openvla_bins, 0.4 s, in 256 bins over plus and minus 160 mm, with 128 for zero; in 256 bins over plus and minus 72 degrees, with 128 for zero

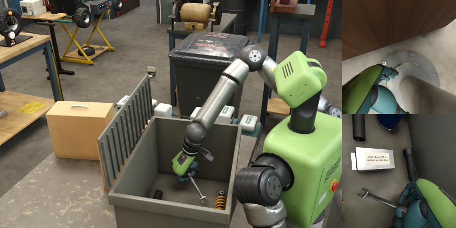R 74 248 1372, 33 58 74, -82 57 -7, 0, tips 18 35 107, 19 55 108, 7 45 63, -11 43 56, -22 42 51. L 336 829 1463, 75 48 46, 66 -46 -60, 96, tips 15 12 123, 21 -106 124, 4 -106 125, -13 -107 122, -28 -105 102. Camera 1911, -3 -86 -50

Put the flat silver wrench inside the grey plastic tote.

128 134 132 128 128 128 0 128 128 128 128 128 128 128 128 128 128 128 128 128 128 128 128 128 128 128 128 128 255 128 128 128 128 128 128 128 128 128 128 128 128 128 128 128
